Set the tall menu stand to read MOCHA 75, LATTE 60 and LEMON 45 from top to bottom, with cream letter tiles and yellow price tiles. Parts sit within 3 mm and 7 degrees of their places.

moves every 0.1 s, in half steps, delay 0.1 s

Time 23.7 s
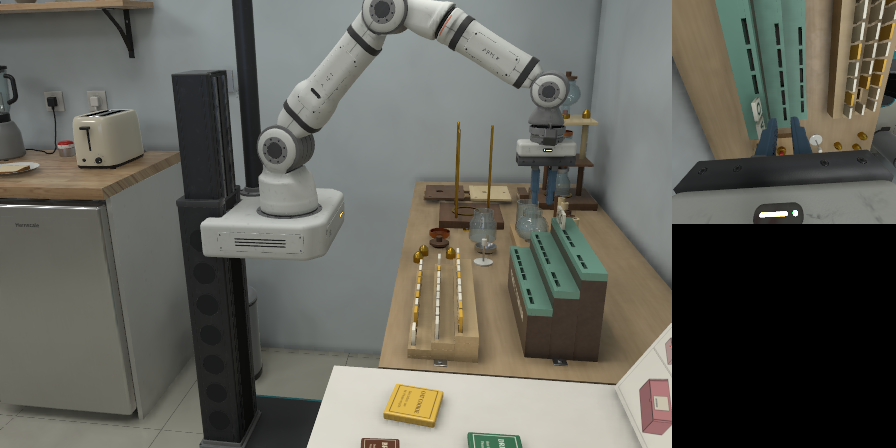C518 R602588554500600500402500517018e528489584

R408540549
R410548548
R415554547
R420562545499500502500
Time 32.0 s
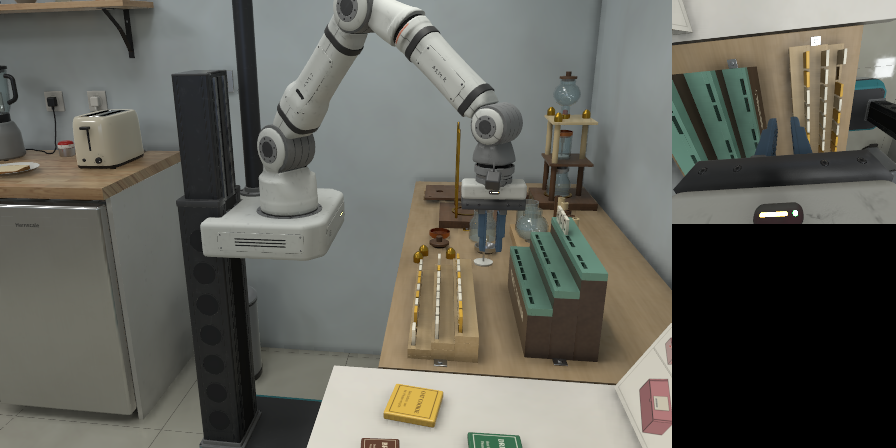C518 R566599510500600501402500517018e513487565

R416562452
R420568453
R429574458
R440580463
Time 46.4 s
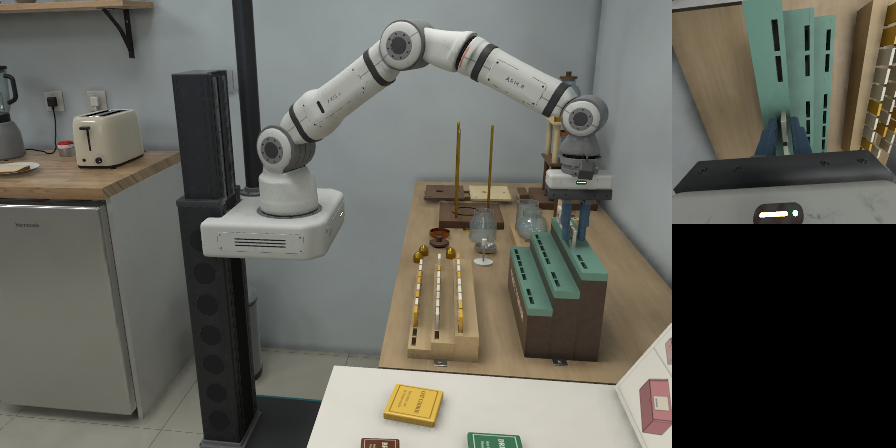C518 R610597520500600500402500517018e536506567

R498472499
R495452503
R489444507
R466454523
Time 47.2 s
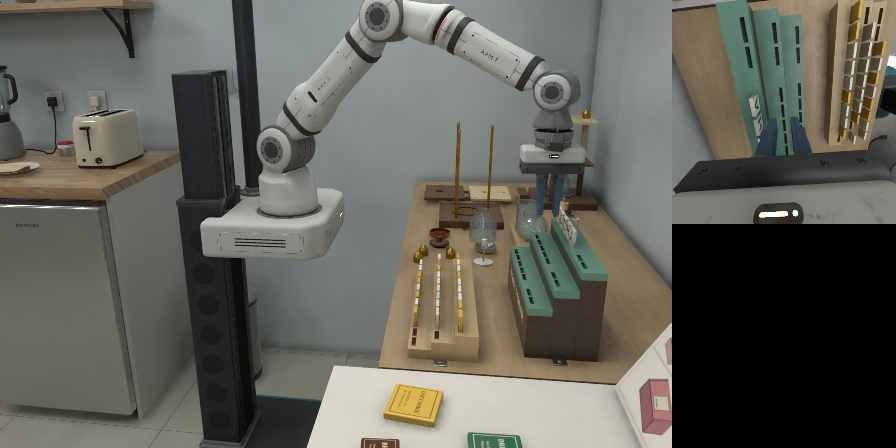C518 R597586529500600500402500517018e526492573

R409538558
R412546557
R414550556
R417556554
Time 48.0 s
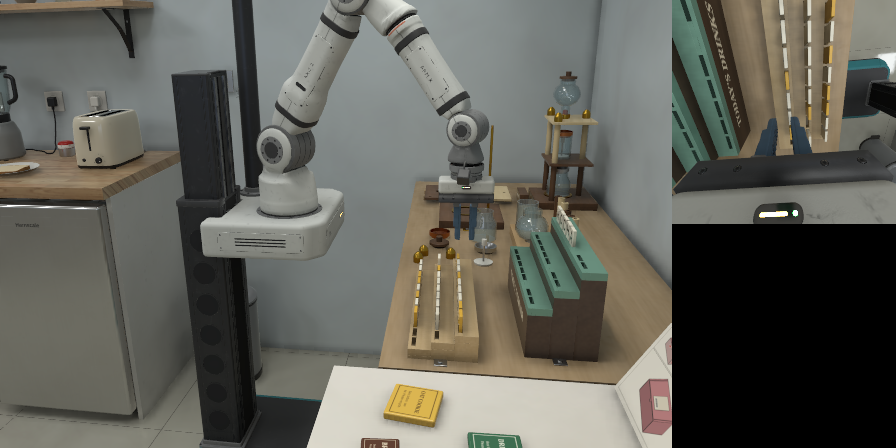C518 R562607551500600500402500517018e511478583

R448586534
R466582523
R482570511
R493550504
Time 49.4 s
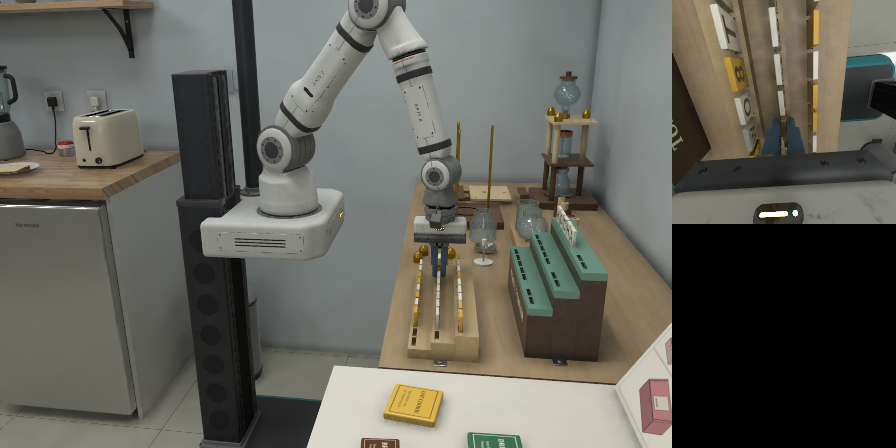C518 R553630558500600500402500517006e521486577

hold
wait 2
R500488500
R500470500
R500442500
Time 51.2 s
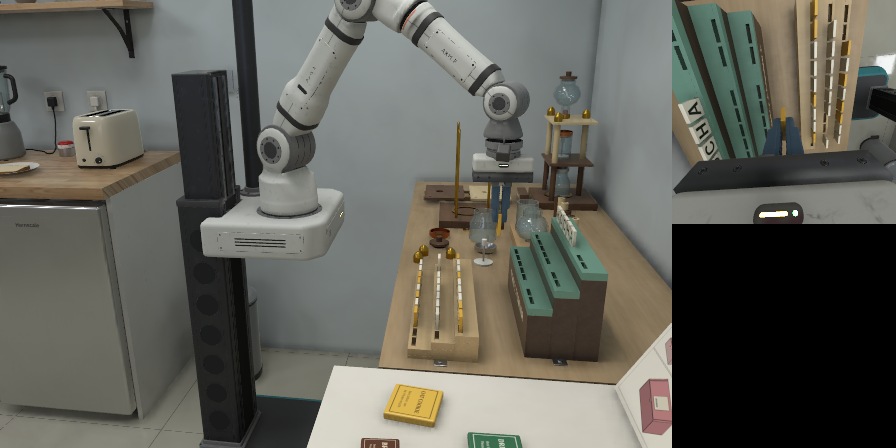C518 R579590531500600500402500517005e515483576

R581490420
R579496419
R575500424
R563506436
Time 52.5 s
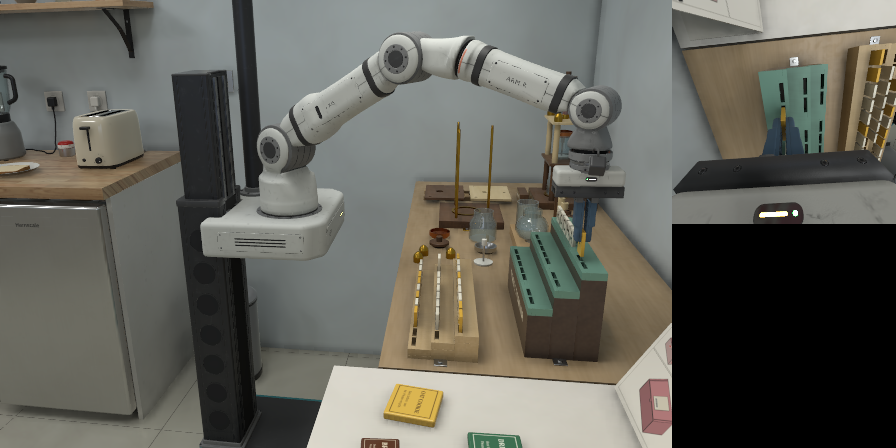C518 R607591503500600500402500517005e535512558

R500512500
R500518500
R500518500
R500520500
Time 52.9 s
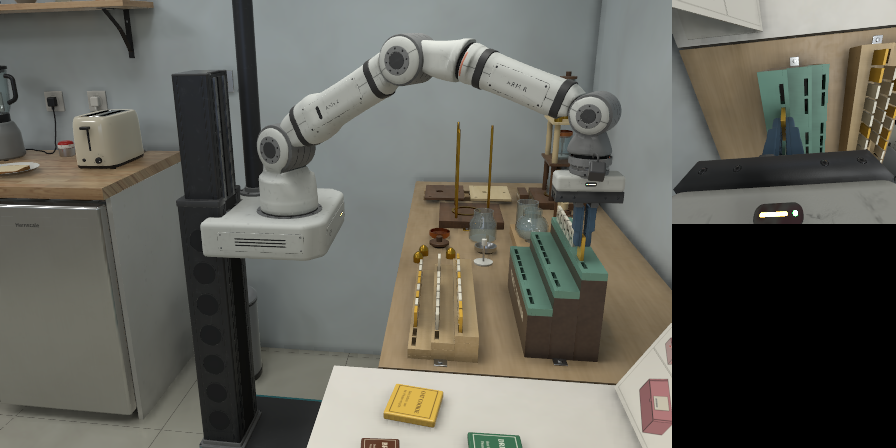C518 R607593503500600500402500517005e535513558

R499518502
R499512502
hold
hold
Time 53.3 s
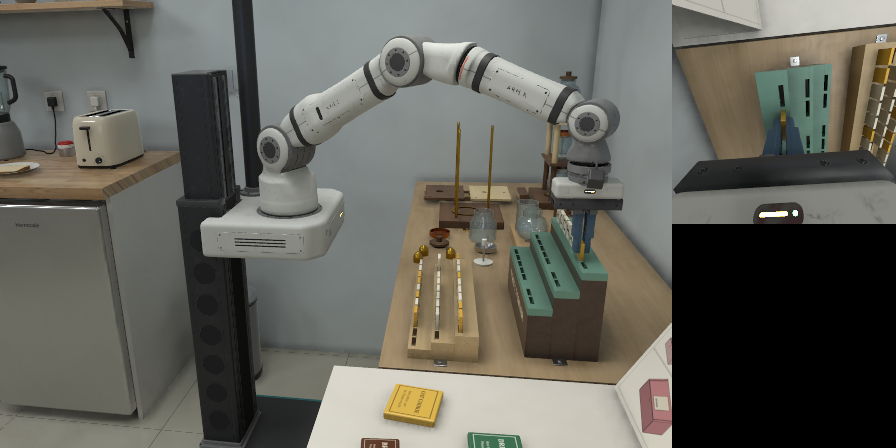C518 R607596503500600500402500518005e536514557

R500502500500500500513
hold
R500502500
hold
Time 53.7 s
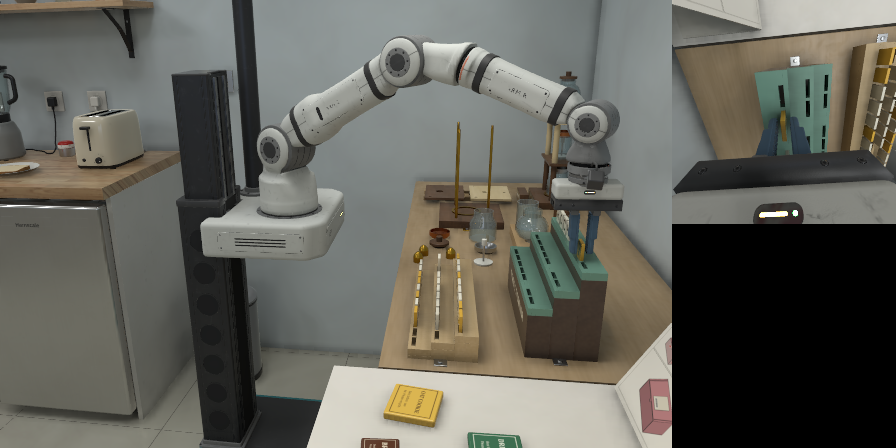C518 R607597503500600500402500518018e536514557

hold
hold
R500486500
R498470499
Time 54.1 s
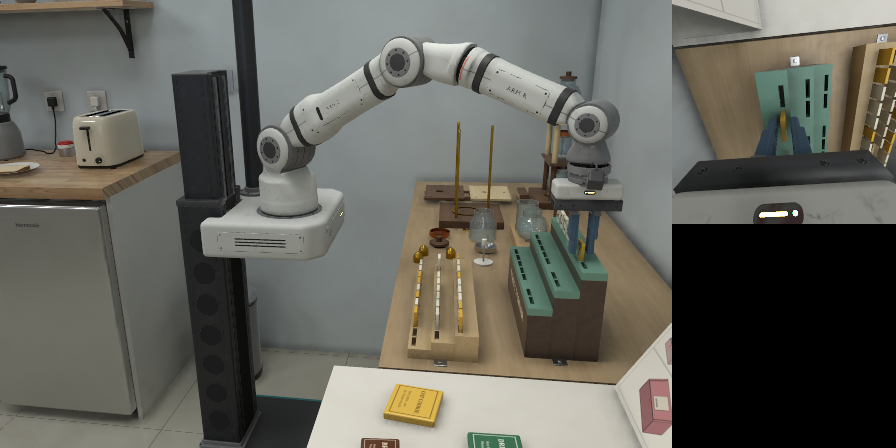C518 R607596503500600500402500518018e536514557

R495452503
R486446511
R465458531
R443476552
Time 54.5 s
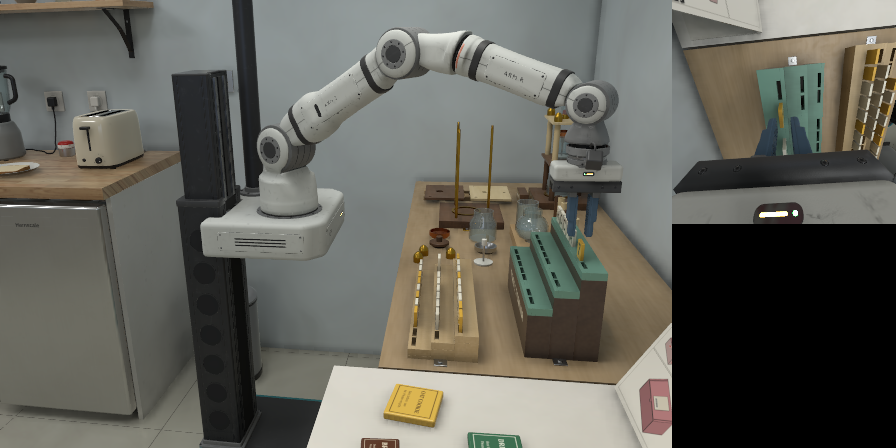C518 R605587504500600500402500518018e534510559

R423498569
R415514575
R412528576
R412534576
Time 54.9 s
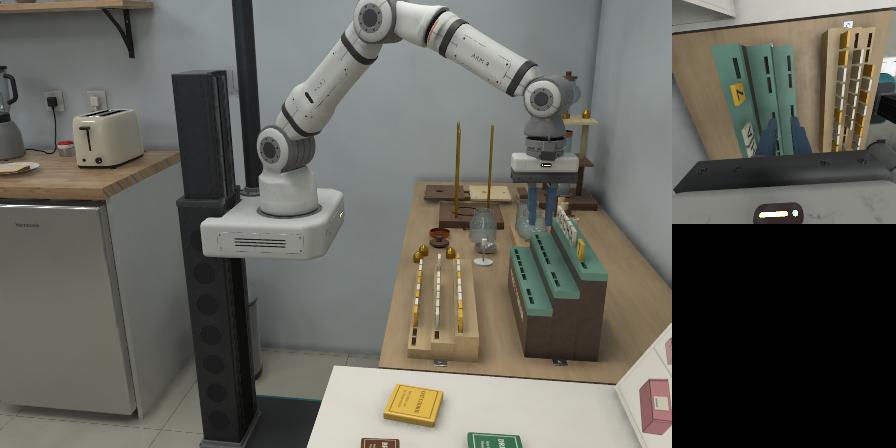C518 R590588518501600500402501518018e523493568

R415538575
R415542573
R418546571
R418550571
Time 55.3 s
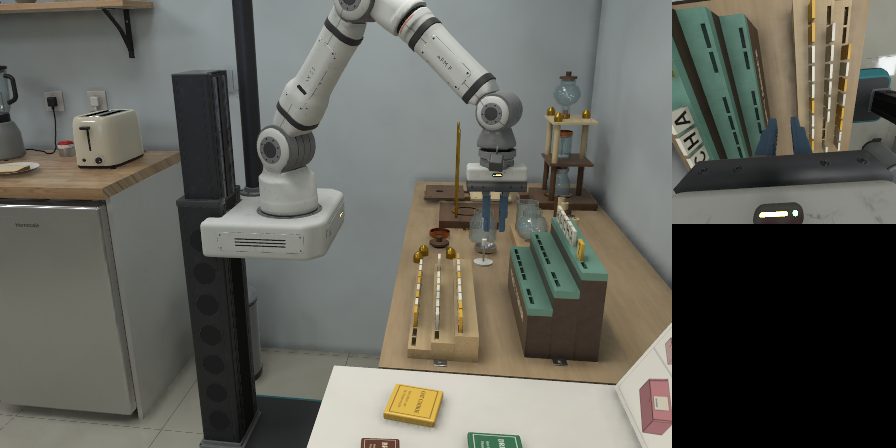C518 R570597535501600500402501517018e512481578

R420554570
R423560569
R426566565
R429570562
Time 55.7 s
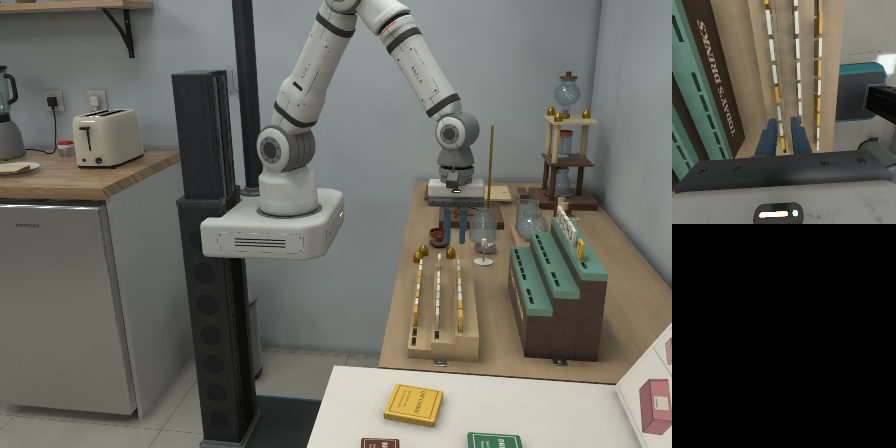C518 R556608547501600500402501517018e508478581

R435578556
R444582548
R462580535
R480572519
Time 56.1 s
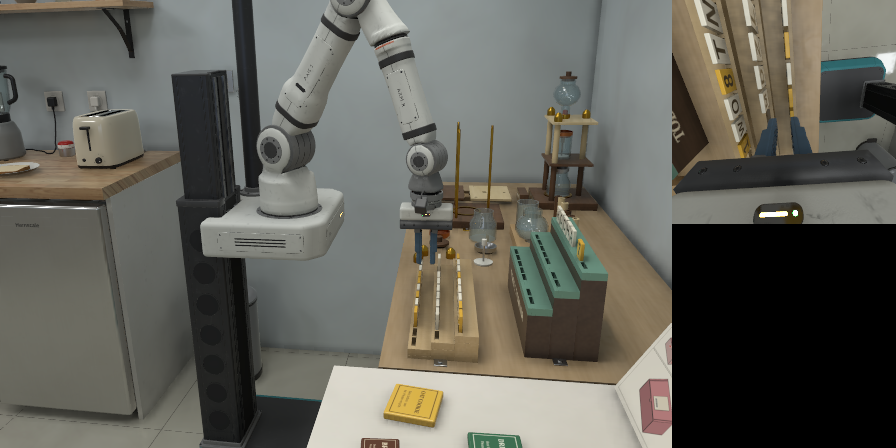C518 R544624558500600500402500517018e511480580

R491554508
R496534501
R498516499
hold
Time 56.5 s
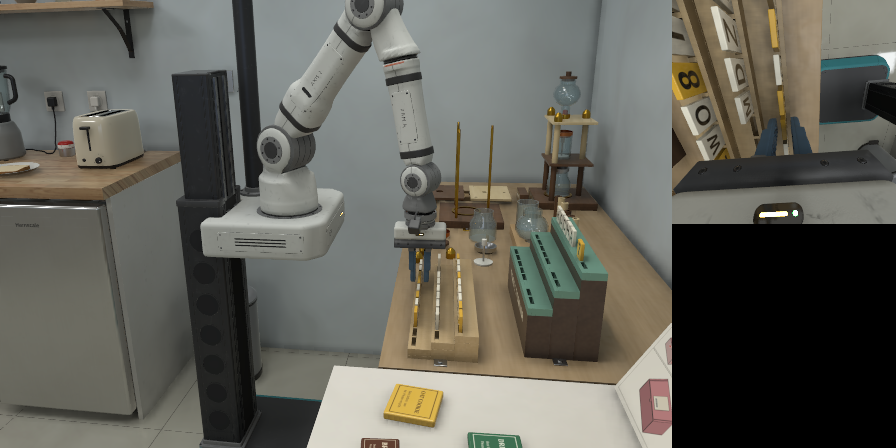C518 R542634560500600500402500517018e519486575

hold
hold
R500498500500500500482
hold
hold
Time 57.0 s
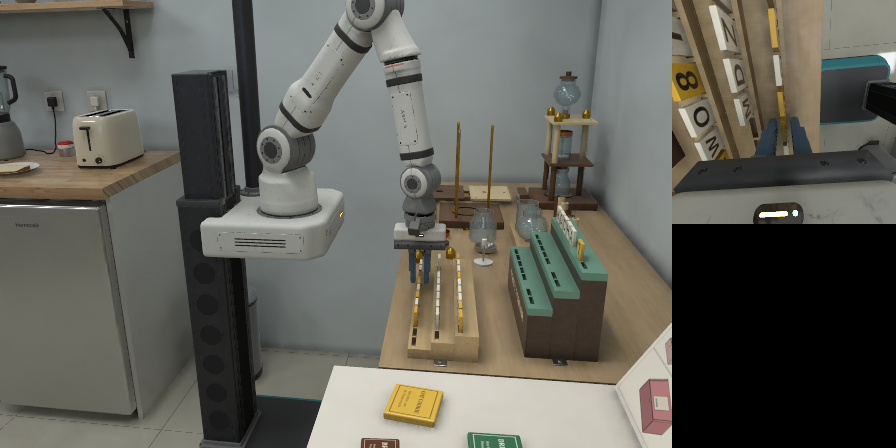C518 R542634560500600500402500517018e519487575

hold
hold
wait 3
R500488500
R500470500
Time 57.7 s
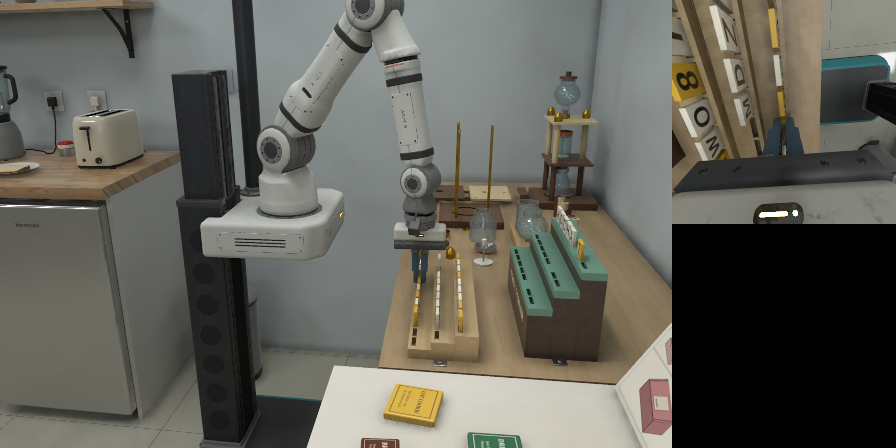C518 R542634560500600500402500517005e519487575

R500442500
R502420501
R511404491
R521398477
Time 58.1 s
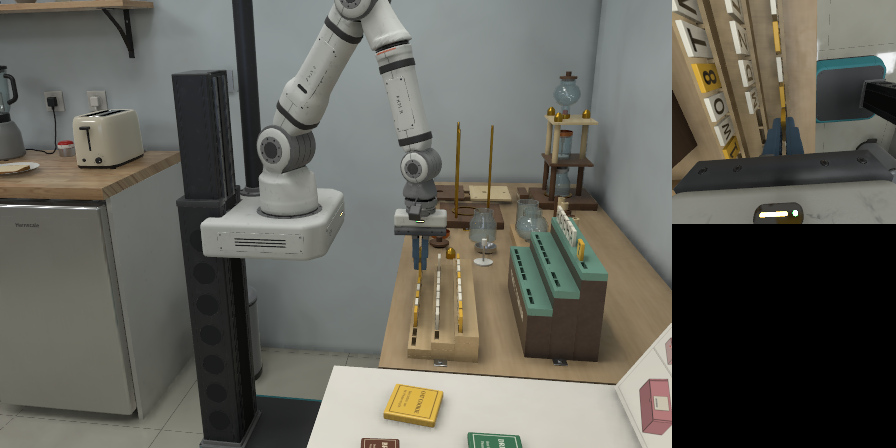C518 R542624560500600500402500517005e512480580

R537404459
R550414446
R561426437
R564434432
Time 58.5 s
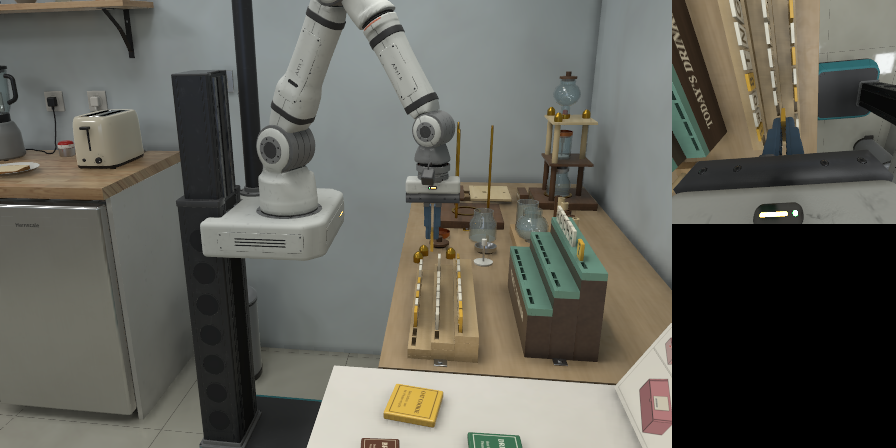C518 R549604552500600500402500517005e501473586

R568444428
R570450427
R573456424
R574460422
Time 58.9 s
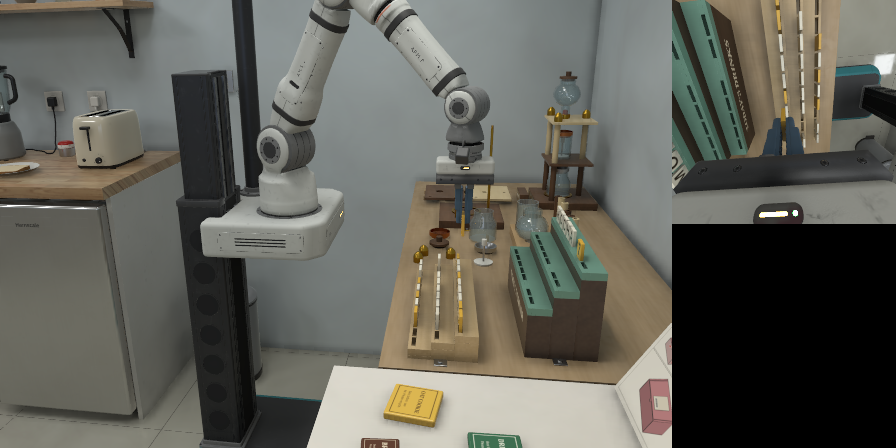C518 R563592538500600500402500517005e505476582

R576464423
R576468423
R576472421
R577476419
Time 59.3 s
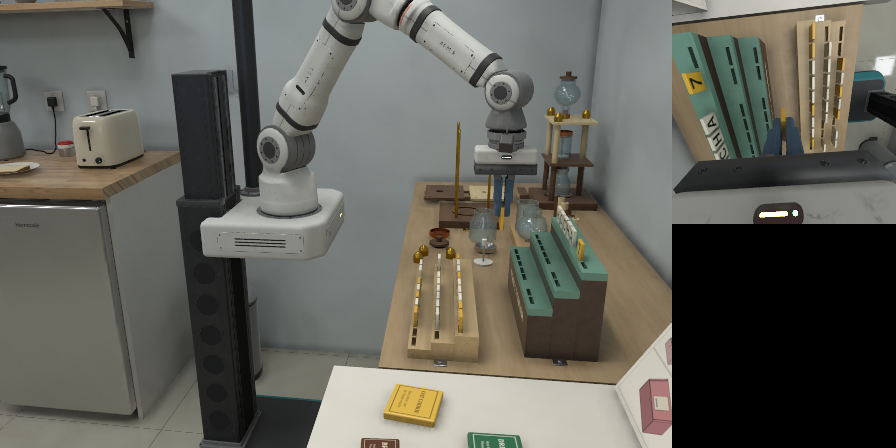C518 R578584522500600500402500518005e513483573

R577480419
R579484419
R573492424
R567500430
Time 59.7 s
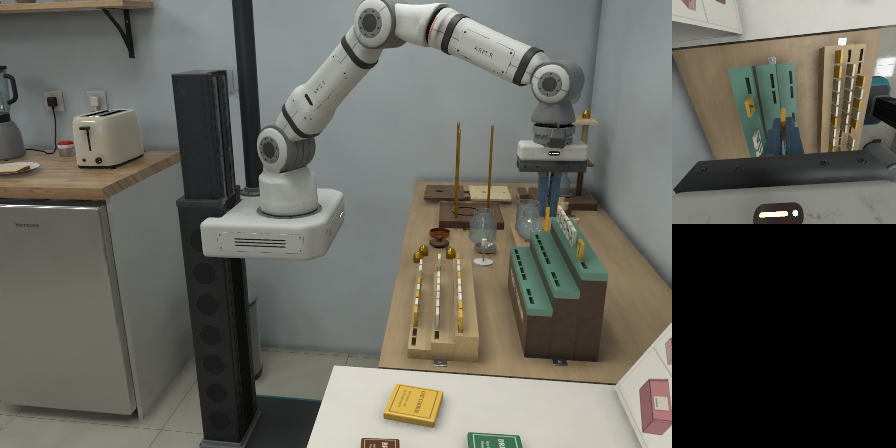C518 R594580506500600501402500518005e525498562

R550510446
R534522464
R518538482
R506548495
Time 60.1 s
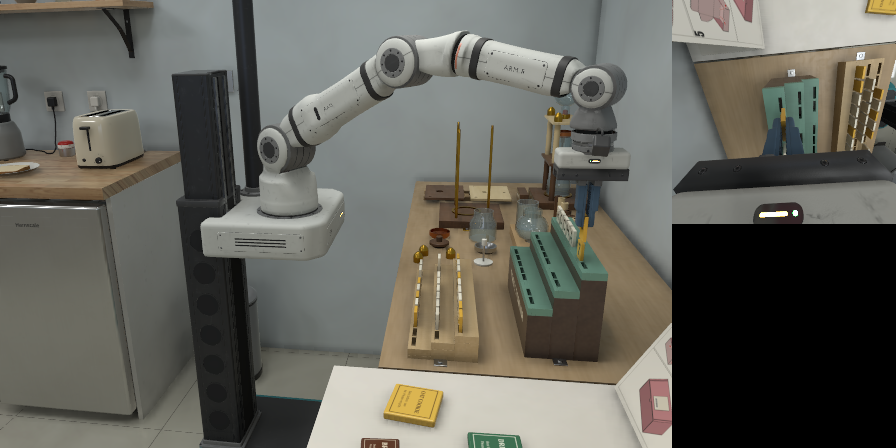C518 R604582494500600500402500518005e534515554

R500542500
R498528499
R500514500
hold
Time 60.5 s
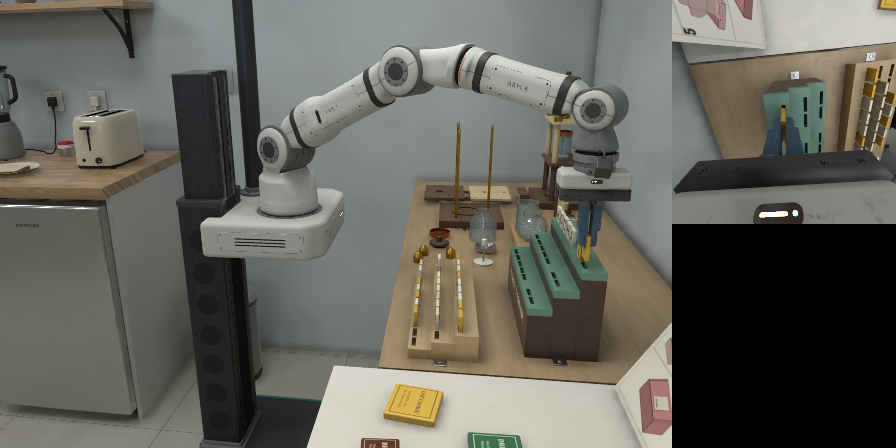C518 R605590493500600500402500518005e535518553

hold
hold
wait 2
R500504500
R498510499
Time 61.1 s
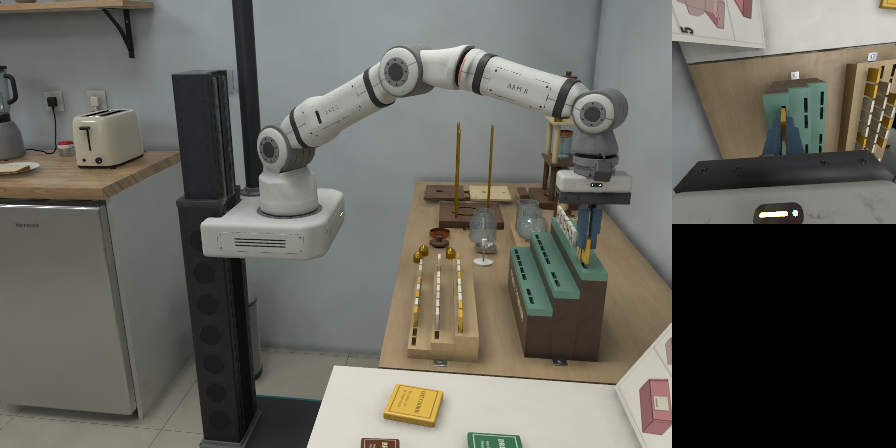C518 R605591494500600500402500518005e535518553

R498518499
R500520500
R500520500
R500518500
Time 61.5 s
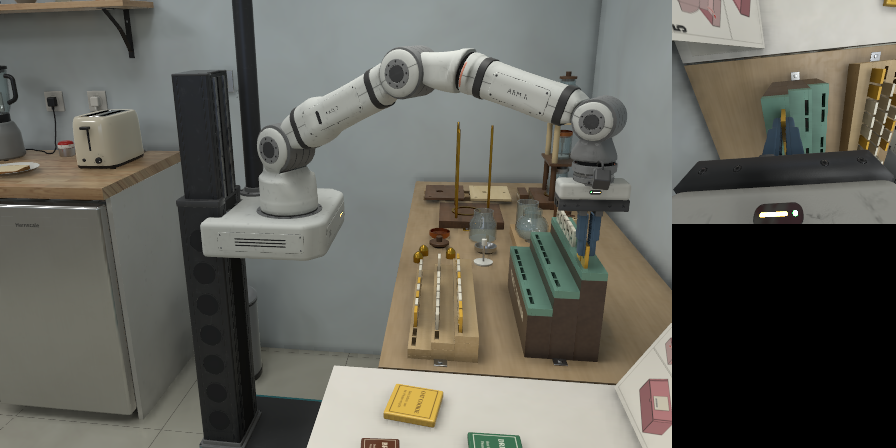C518 R605594493500600500402500518005e535519552

R500512500
hold
hold
R500502500500500500513
hold
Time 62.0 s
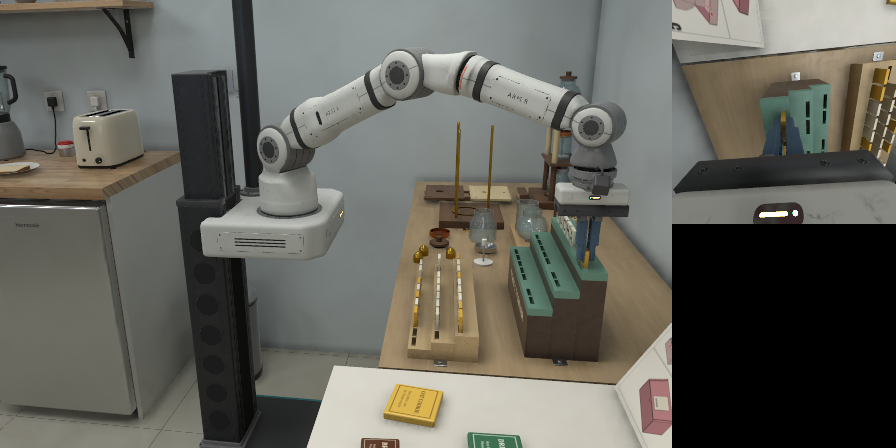C518 R605596493500600500402500518005e536519552

hold
hold
hold
hold
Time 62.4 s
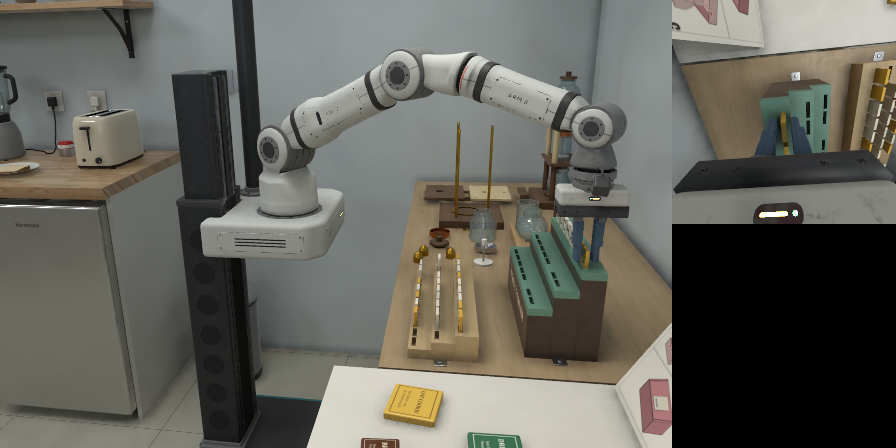C518 R605597493500600500402500518018e536520552

hold
hold
R500486500
R499474502
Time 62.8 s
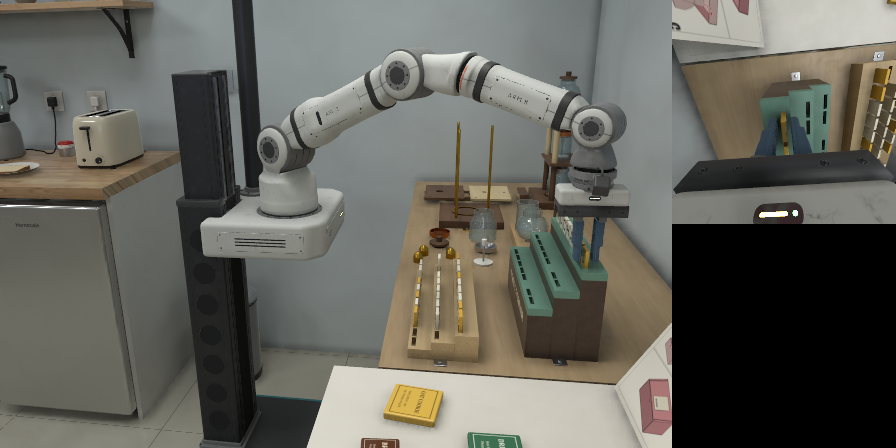C518 R605596493500600500402500518018e536520552

R498460501
R491456503
R471464512
R448482526
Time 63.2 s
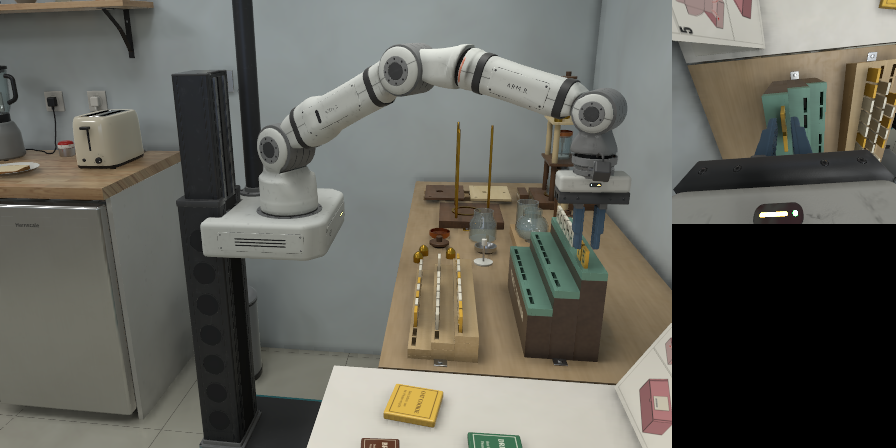C518 R605590494500600500402500518018e534517553

R424500538
R410516544
R403528546
R405536546
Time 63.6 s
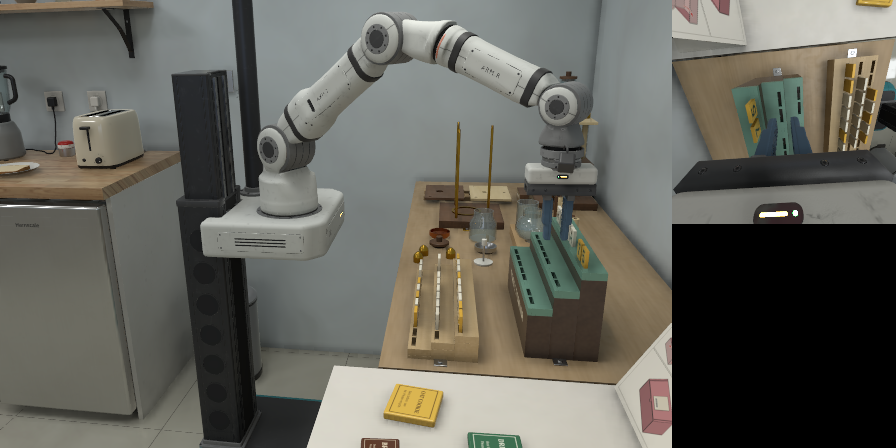C518 R588590502501600500402501518018e522497560

R406542547
R407546545
R410550544
R412556542
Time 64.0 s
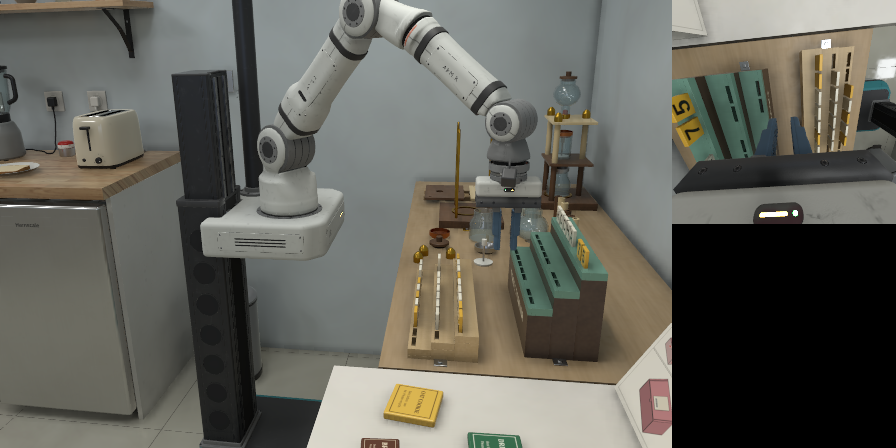C518 R572597510501600500402501518018e515489564

R416564542
R424570538
R432578532
R444582527
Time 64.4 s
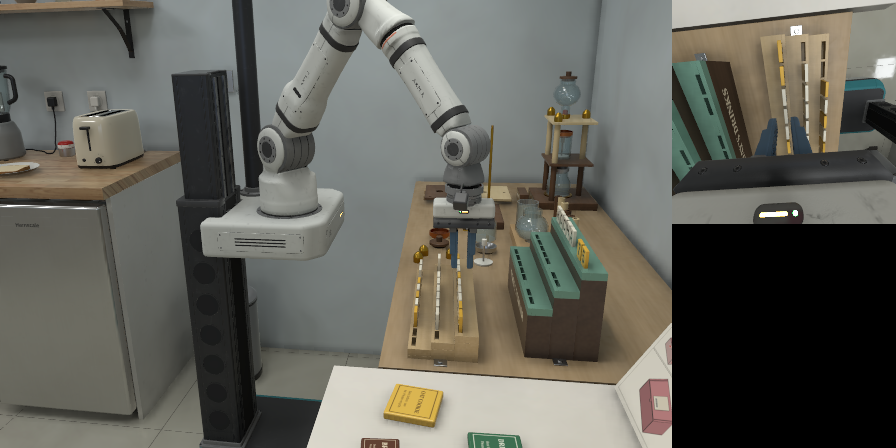C518 R555610518501600500402501517018e510485565

R465578519
R483568509
R495548503
R498530501
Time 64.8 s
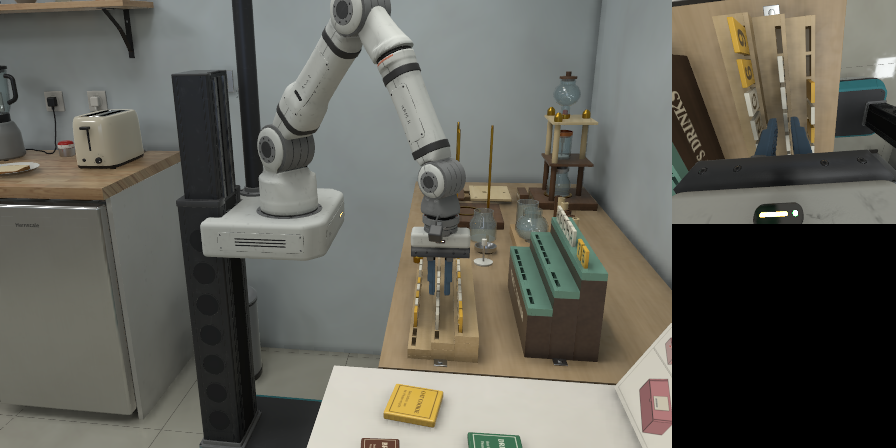C518 R547626523500600500402500517018e512490560

R500512500
R500504500
hold
hold
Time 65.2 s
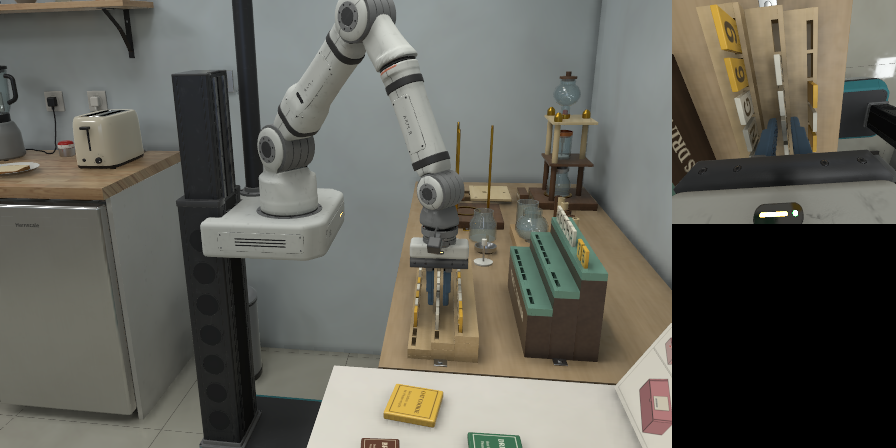C518 R546630523500600500402500517018e514492558

R500500500500500500482
hold
hold
hold
hold
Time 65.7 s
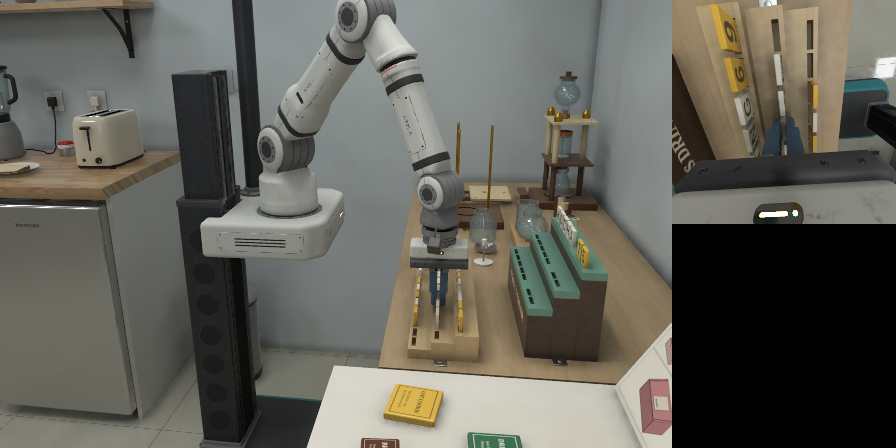C518 R546630523500600500402500517006e514492558

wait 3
R500486500
R500468500
R500438500
R502414501
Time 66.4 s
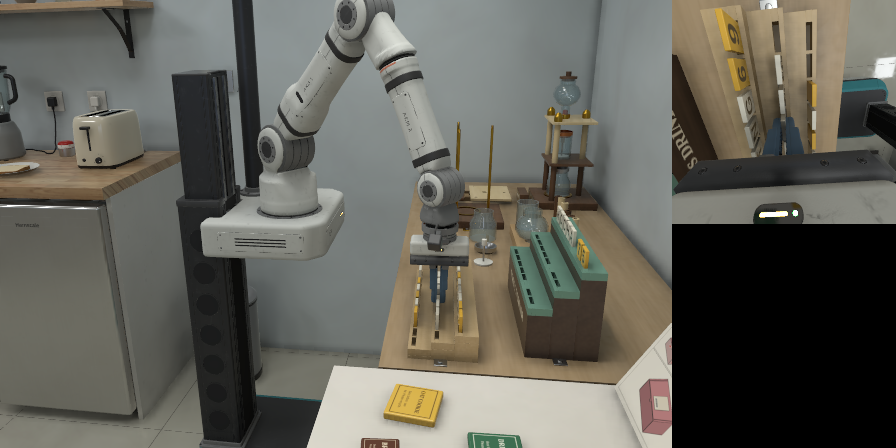C518 R546627522500600500402500517005e513491560

R514398508
R532396520
R555410533
R575428543
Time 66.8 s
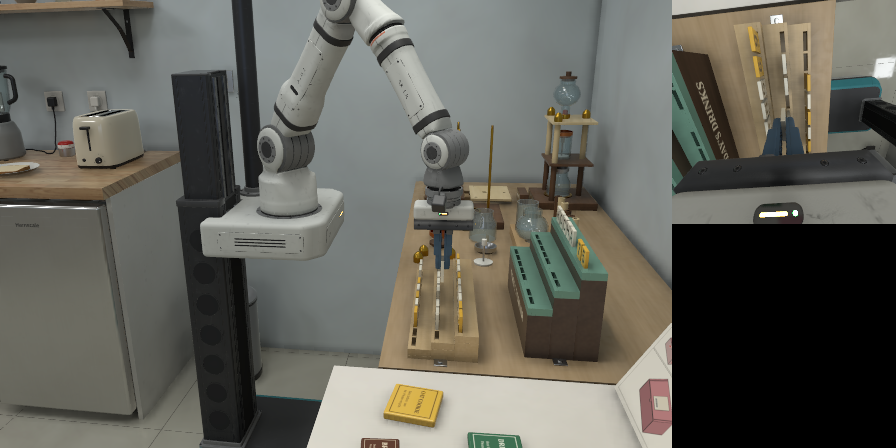C518 R549608524500600500402500517005e506481570

R589448552
R596460556
R597474559
R599484559
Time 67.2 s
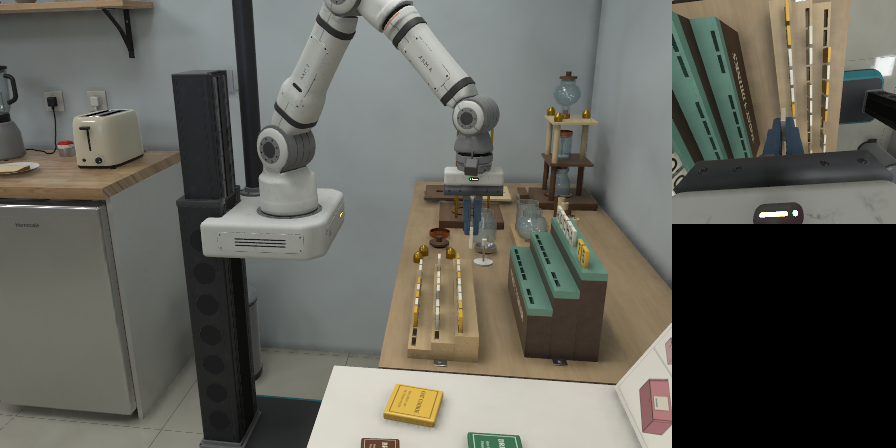C518 R566596534500600500402500517005e509479578

R600494562
R600500562
R597508559
R594512556
